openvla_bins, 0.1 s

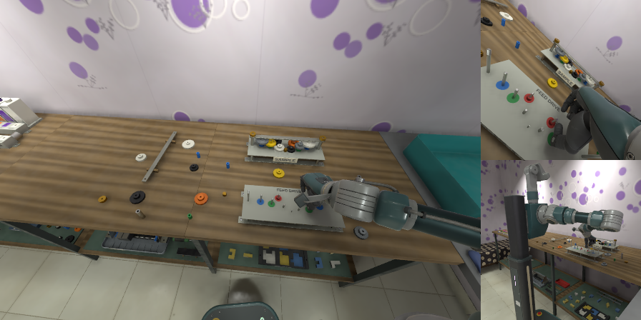R 210 120 583, -2 62 79, -8 -79 61, 14, tips 17 26 107, 17 65 108, 7 43 74, -10 40 65, -22 40 58. Base. Camera 592, 0 -67 -74

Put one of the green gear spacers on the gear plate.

128 123 122 128 128 128 30 128 129 128 128 128 128 128 128 128 128 128 128 128 128 128 128 128 128
